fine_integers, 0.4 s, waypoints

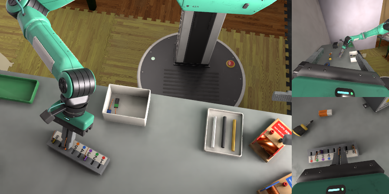R 589 -424 38, 51 -21 -83, -40 -92 -1, 4. L 581 80 323, -3 -100 -7, -93 5 -36, 110. Camera 839 -181 903, -43 -3 -90, -8 100 0
58866,-42414,3779,28441,-5917,8683,389,58105,7998,32264,10291,-15459,14080,11000

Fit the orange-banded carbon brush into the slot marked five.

59137,-41914,6100,28440,-5914,8692,0,58110,8011,32259,10281,-15456,14097,11000
